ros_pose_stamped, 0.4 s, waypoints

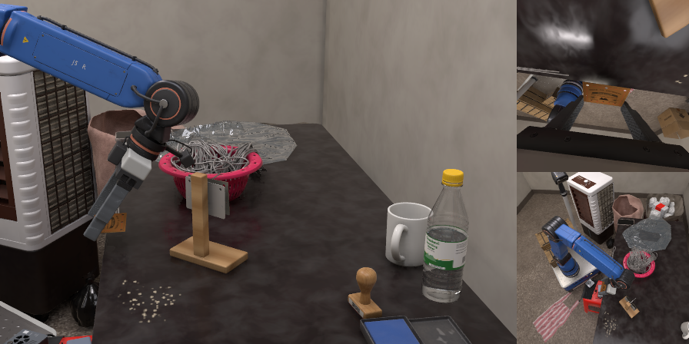R 817 82 48, -40 -40 -82, 71 -71 0, 87. Camera 1749 -672 564, -55 76 -34, 81 59 0
pose: {position: {x: 0.8165, y: 0.0821, z: 0.0480}, orientation: {x: 0.882, y: 0.365, z: -0.275, w: 0.116}}
gripper: {position: 0.0873}

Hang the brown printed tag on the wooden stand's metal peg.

pose: {position: {x: 0.8344, y: 0.0979, z: 0.1278}, orientation: {x: 0.940, y: 0.241, z: -0.163, w: 0.178}}
gripper: {position: 0.0838}
